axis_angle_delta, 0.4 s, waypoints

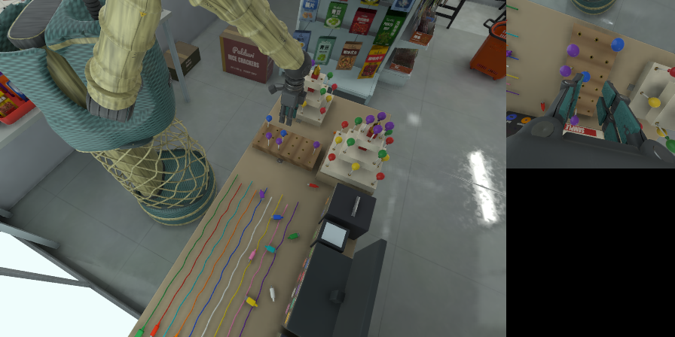R 665 -205 1000, 1 -1 -100, 52 85 0, 35. Base. Camera 456 -845 1704, 6 51 -86, 100 -9 2

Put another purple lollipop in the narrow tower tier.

position: -3.2 -5.4 -4.5; rotation: 0.10 0.99 0.10 0.5
base: 0.0 0.0 0.0
